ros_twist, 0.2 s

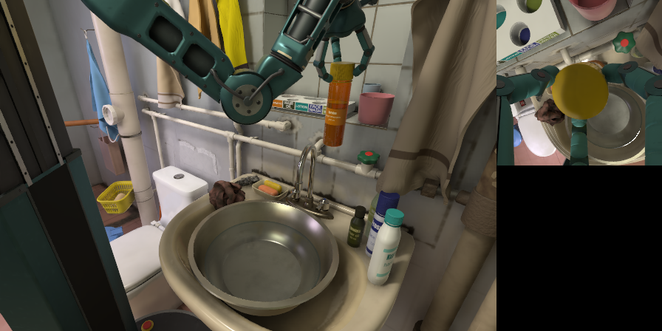R 565 173 531, 28 37 -89, -6 -92 -40, 50, tips 0 -31 152, 30 18 152, -30 17 152. Base. Camera 331 -455 577, 1 91 -42, 100 -2 -1

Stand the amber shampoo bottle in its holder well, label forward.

twist: {linear: {x: -0.019, y: 0.107, z: 0.199}, angular: {x: 0.04, y: -0.02, z: 0.04}}
gripper: {position: 0.036}
thumb: {thumb_x: 0.000, thumb_y: 0.000, thumb_z: 0.000}
index: {index_x: 0.000, index_y: 0.000, index_z: 0.000}
middle: {middle_x: 0.000, middle_y: 0.000, middle_z: 0.000}
cmd_vel: {linear: {x: 0.000, y: 0.000}, angular: {z: 0.00}}
